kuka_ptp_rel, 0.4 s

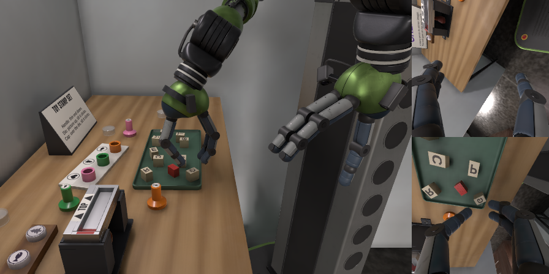R joints -50 -20 99 -30 -54 -110, 287 -8 63, -6 16 -99, -100 6 7, 29, tips 0 -24 145, 12 22 147, -12 22 147. L joints 1 -52 129 0 -87 -1, 188 222 157, 51 0 -86, -86 0 -51, 126, tips 0 75 145, 12 -74 147, -12 -74 147. Torso joints 814. Base. Camera 476 485 370, -36 -82 -44, -92 39 2

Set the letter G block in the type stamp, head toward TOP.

R: PTP_REL {A1 -0.36, A2 0.48, A3 -3.85, A4 -1.89, A5 3.09, A6 2.95}
R: GRIP(29.2)
